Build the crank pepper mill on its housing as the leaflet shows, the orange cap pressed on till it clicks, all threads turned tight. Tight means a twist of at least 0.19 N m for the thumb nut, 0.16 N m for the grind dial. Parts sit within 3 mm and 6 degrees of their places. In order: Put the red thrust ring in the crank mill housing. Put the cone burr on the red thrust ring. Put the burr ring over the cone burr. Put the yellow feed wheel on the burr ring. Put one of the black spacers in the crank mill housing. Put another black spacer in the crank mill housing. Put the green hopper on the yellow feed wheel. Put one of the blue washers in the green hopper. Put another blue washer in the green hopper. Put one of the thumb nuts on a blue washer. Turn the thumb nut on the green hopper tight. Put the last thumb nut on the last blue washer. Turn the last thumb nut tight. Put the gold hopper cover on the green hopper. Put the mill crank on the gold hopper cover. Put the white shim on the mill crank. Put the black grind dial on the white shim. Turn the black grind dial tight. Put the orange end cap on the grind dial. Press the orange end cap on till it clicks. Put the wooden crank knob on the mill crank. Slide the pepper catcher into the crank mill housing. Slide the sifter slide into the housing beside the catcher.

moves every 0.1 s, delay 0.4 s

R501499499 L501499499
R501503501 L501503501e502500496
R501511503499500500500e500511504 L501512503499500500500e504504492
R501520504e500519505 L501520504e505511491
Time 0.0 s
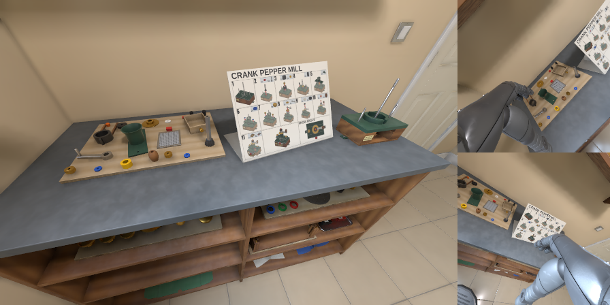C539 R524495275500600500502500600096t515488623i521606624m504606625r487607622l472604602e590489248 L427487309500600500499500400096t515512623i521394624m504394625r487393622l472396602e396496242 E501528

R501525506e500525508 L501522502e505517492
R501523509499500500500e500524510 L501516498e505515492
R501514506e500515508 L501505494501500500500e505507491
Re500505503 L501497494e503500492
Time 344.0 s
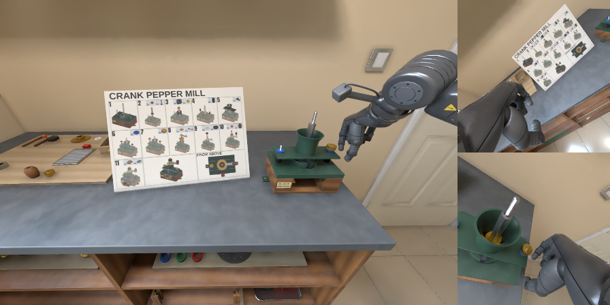C532 R582563348500600500525500597023t515520624i515573625m506543574r490540566l478539559e619535261 L422519280500600500501500400018t517476606i517430608m506456574r490460566l479461559e373527233 E500517

hold
R495498495
R488498493
R477498499e491494508
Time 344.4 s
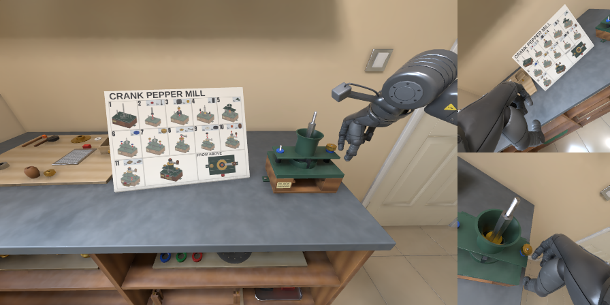C532 R581562348500600500525500597023t515520624i515573625m506543574r490540566l478539559e619535261 L422519280500600500501500400018t517476606i517430608m506456574r490460566l479461559e373527234 E500517

R470499509e483490515
R470499517
R472499521501496501500
R484500519i501508502
R509502510i499516503
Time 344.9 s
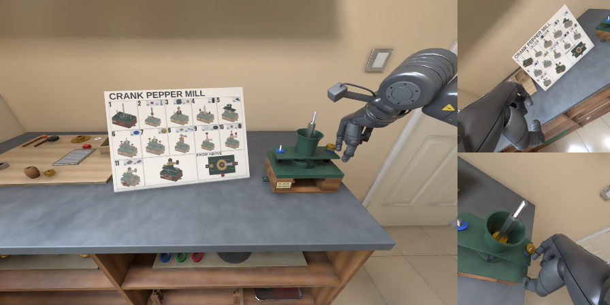C531 R577562347501600499527500596023t515520624i514572625m506543574r490540566l478539559e616533263 L422519280500600500501500400018t517476606i517430608m506456574r490460566l479461559e372527234 E500517

R531502493i499507501
R533499480i499500500
R518498477
R497498483i499488499
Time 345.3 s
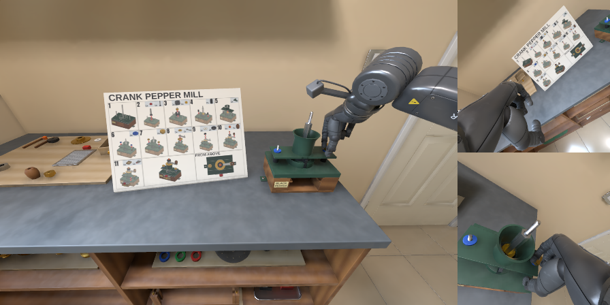C531 R572562353501600500525500597022t515520624i516572625m506543574r490540566l478539559e614532267 L421520280501600500501500400018t517476606i517430608m506456574r490460566l479461559e373528234 E500517

R476498498i500495499
R467500510i500499500
R471500518
R483502521i500508502
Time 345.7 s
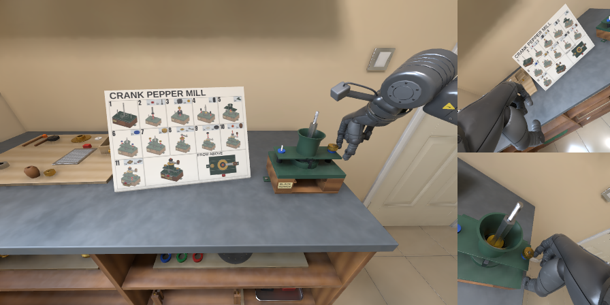C532 R581562347500600500525500597025t515520624i515577626m506543574r490540566l478539559e619535260 L422519280500600500501500400018t517476606i517430608m506456574r490460566l479461559e373527233 E500517

R506500513i500507501
R521499502i500501500
R521497496
hold
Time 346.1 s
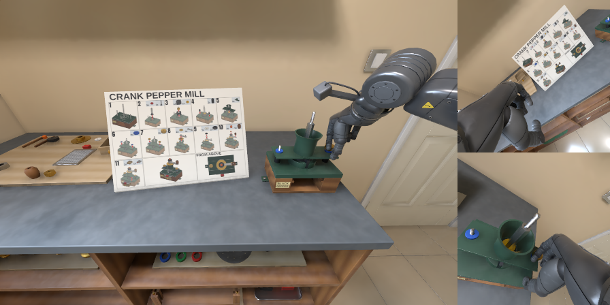C531 R571562351500600500525500597022t515520624i515571625m506543574r490540566l478539559e613533268 L422519280500600500501500400018t517476606i517430608m506456574r490460566l479461559e373527234 E500517

Ri498495499
Ri498494499
Ri498493499
Ri498492499
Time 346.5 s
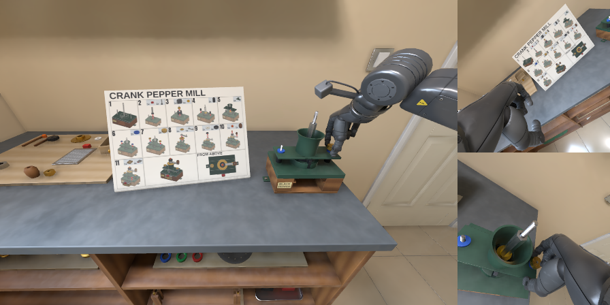C532 R575562352500600500524500597025t515520624i517578626m506543574r490540566l478539559e615533265 L422519280500600500501500400018t517476606i517430608m506456574r490460566l479461559e373527233 E500517

Ri498491498
hold
Ri497490498
Ri497489498
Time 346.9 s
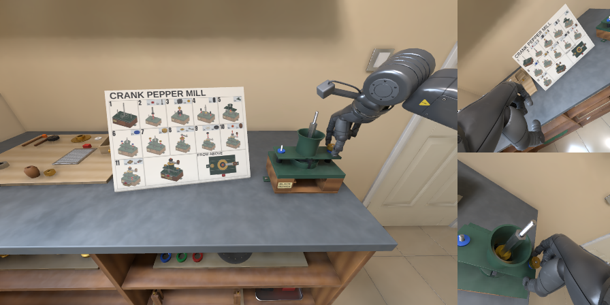C532 R575562352500600500523500597025t515520624i517578626m506543574r490540566l478539559e615534265 L422519280501600500501500400018t517476606i517430608m506456574r490460566l479461559e373527233 E500517

R506499496
Ri498488498
Ri498487498
hold
Ri499486498
Ri499485498
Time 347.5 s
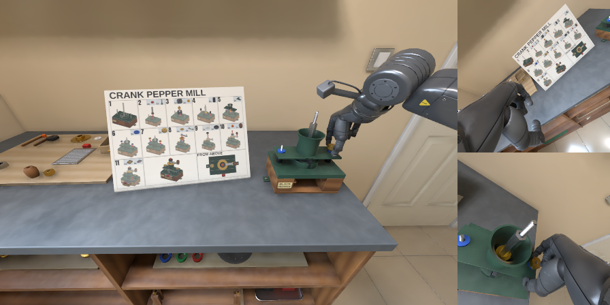C532 R575562352500600501523500597025t515520624i515577625m506543574r490540566l478539559e615534265 L422519280501600500501500400018t517476606i517430608m506456574r490460566l479461559e374527233 E500517

hold
Ri499484497
hold
Ri500483497
Ri500483497
Ri500497500
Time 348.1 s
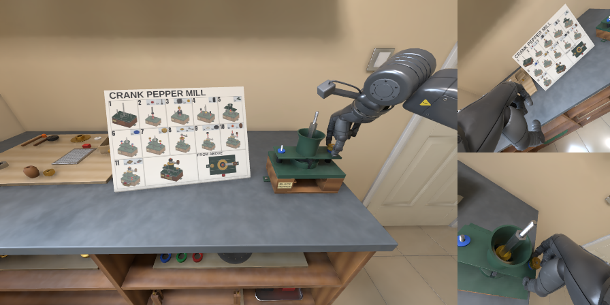C532 R575562352499600501523499597025t515520624i515576626m506543574r490540566l478539559e615534265 L422519279500600500501500400018t517476606i517430608m506456574r490460566l479461559e374527233 E500517

Rt500497501i501502501m500500505
Rt500487502i502512502m499504521
Rt500476500i502521499m499525542
Rt501473498i505519498m500549544
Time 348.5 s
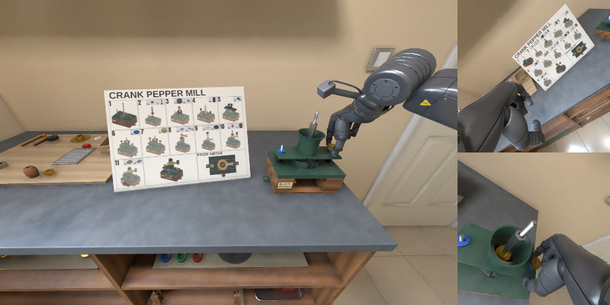C532 R575562352499600501523499597025t515520624i515576626m506543574r490540566l478539559e615534265 L422519279500600500501500400018t517476606i517430608m506456574r490460566l479461559e374527233 E500517

Rt501480497i505516497m501557529
Ri505509498m501537510
Rm501535503
Rm501518499
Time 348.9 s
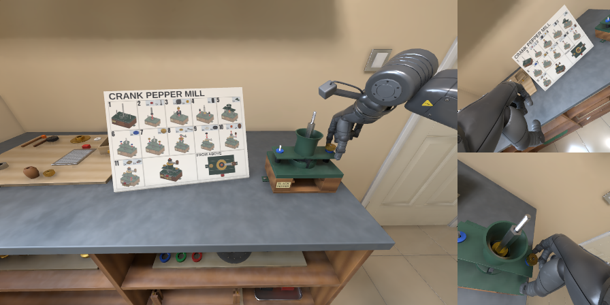C531 R576562352500600500524500597055t514503626i518593627m505554607r490540566l478539559e615534265 L422519280500600500501500400018t517476606i517430608m506456574r490460566l479461559e373527234 E500517

Rm500506500
R500496498t500506501i500495501m500496500
R501497502500498500500t500512501i500489501m500487500
R501499507500494500500t500515501i500485501m500487500
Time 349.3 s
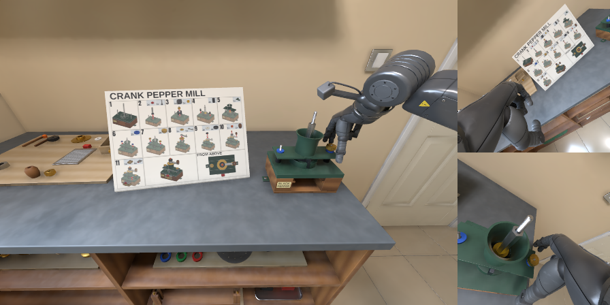C532 R576563352500600500525500597096t515488623i524605624m506607625r490540566l478539559e615534265 L422519280500600500501500400018t517476606i517430608m506456574r490460566l479461559e373527233 E500517

R502501510500492500500t499513500i500488500m500487500
R502500509500491500500t499512500i500489500m500487500
R502500505500491500500t500514500i500489500m500488500
R501499501500491501500t500515500i500488500m500488500e501500499
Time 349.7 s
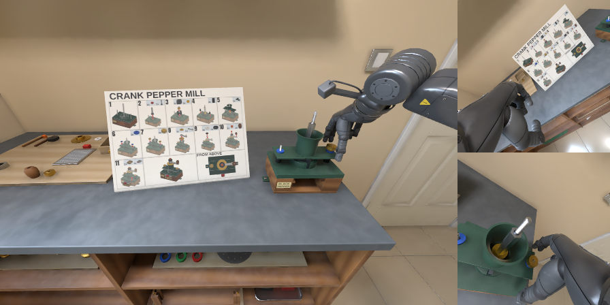C531 R576562353500600500523500597087t516497624i523597626m506600625r490540566l478539559e615534266 L422519280500600500501500400018t517476606i517430608m506456574r490460566l479461559e373527234 E500517

R501498499501492501500i500489500m500488500
R500498499501492500500t500503500i500495500m500489500
R500499499500491500500t500502500i500495500m500495500
R500499499500491500500t500499500i500499500m500501500
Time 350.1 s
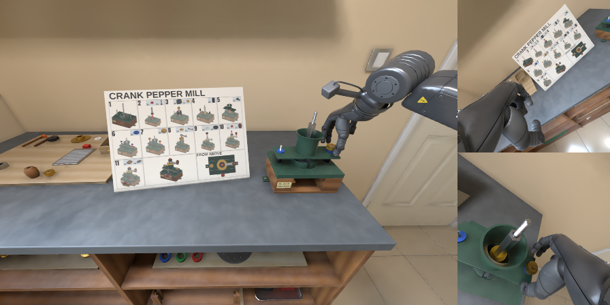C532 R577563356500600500511500599055t515513624i523582626m506585625r490540566l478539559e614535267 L422519280500600500501500400018t517476606i517430608m506456574r490460566l479461559e373527233 E500517

R500499499500491500500t500505499i500496499m500499499r500500499l501500499
R500499499500491500500t500499500i500499500m501500500r500499500l501500500
R500499499500492500500t500503500i500498500m500497500r500500499
R501499499500492500500t500500501i500501500m500500501r500500501l500500501
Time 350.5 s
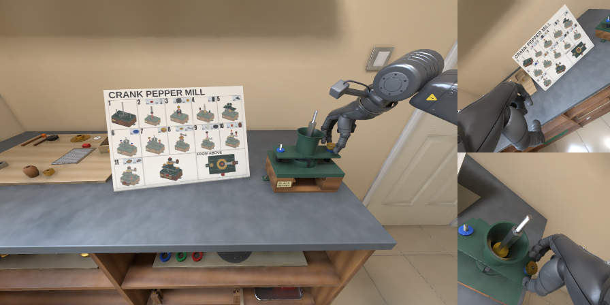C532 R577562356500600500499500600038t515520624i523573626m506573625r490540566l478539559e615535266 L422519280500600500501500400018t517476606i517430608m506456574r490460566l479461559e373527233 E500517

Rt500502500i500499500r500501500
Rt500499500i500501500m500499500r500500501
hold
Rt500499500
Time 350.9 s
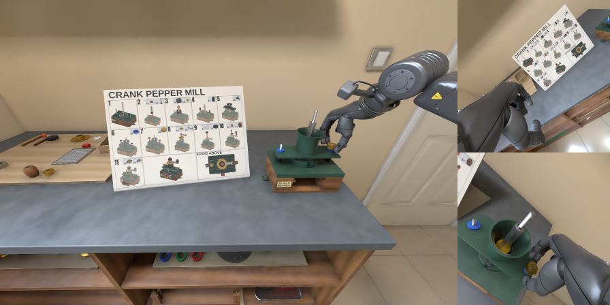C532 R577562356500600500487500599035t515522624i523571625m507573625r490540566l479539559e616536266 L422519280500600500501500400018t517476606i517430608m506456574r490460566l479461559e373527233 E500517

Rr500500499
Rt500505500i500495500m500495500
R500499498500499500500
Rt500505500i500495500m500495500
Rt500505500i500495500m500495500
Rt500504500i500495500m500495500
Rt500504500i500495500m500495500
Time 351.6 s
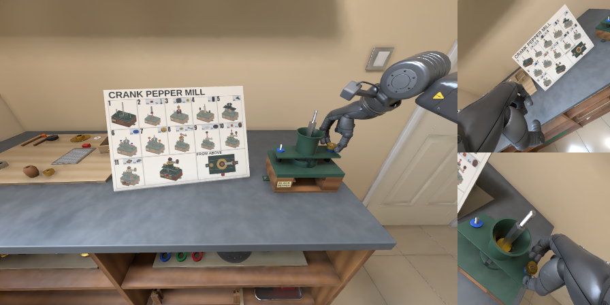C532 R577562356500600500484500599034t515522624i523571625m506571625r490540566l479539560e616537266 L422519280500600500501500400018t517476606i517430608m506456574r490460566l479461559e373527233 E500517

Rt500499500i500495500m500500499
Rt500505499i500498500m500497499
Rt502520494i499492497m499491496r500500498l500500498
Rt503529489i498488495m499486494r500500497
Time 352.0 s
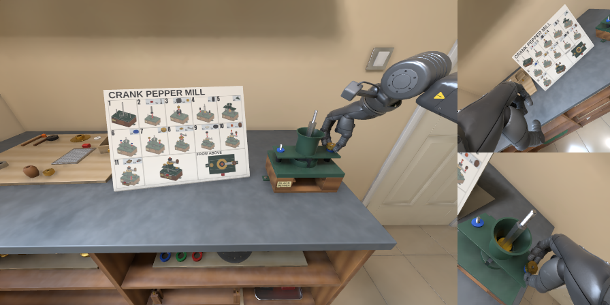C532 R577562356500600500483500599022t515528625i523564625m506565625r490540566l479539560e616537266 L422519280500600500501500400018t517476606i517430608m506456574r490460566l479461559e373527233 E500517

Rl501500497
Ri498489496m500486495r500500497
R501499499501502500500t502526490r500500497l501501497
R501499499501507500500i498489496
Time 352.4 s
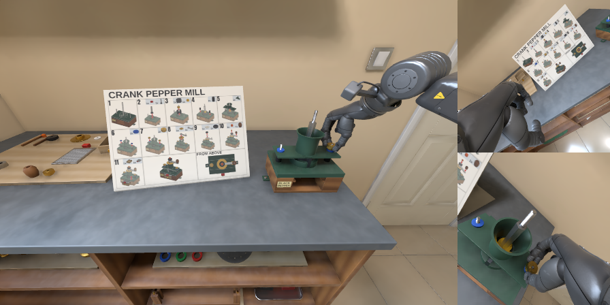C532 R577562356500600499483500599018t515530624i524561625m506564625r490540565l479539559e616537266 L422519280500600500501500400018t517476606i517430608m506456574r490460566l479461559e373527233 E500517

R501499499500512500500m499486494r500500497l500500498
R500499499500514500500t502527489i498488496m499485493l500500498
R501499499500514500500t504531487i498486495m499483492r500501497l500500498
R501499499500514500500t506534485i497485494m499480491l500501498
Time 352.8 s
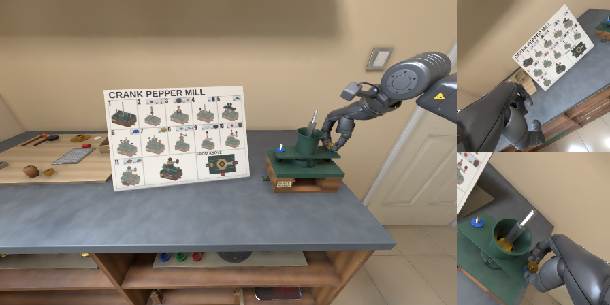C532 R577562356500600500485500599016t516531624i524561625m507564625r490540561l479540556e616537265 L422519280500600500501500400018t517476606i517430608m506456574r490460566l479461559e373527233 E500517

R501499499500514500500t507535484m498479490r500501498l500501498
R501499499500514500500t508536483r500501498
R502499499500514500500l500501499
R502499499500514500500
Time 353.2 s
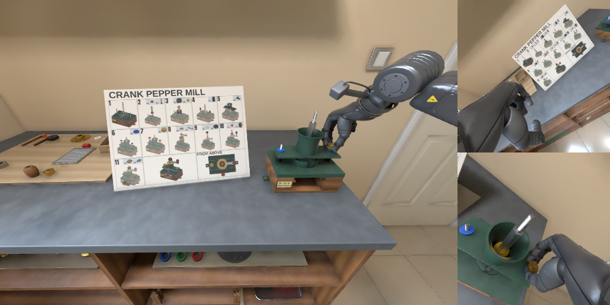C532 R577562356500600500505500600016t513531624i525559625m508565626r490541558l479540553e615535266 L422519280500600500501500400018t517476606i517430608m506456574r490460566l479461559e373527233 E500517

R503499499500514500500t512535484r499502499
R503499499499514500500
R503499499499514500500
R502499499500515500500e491492505
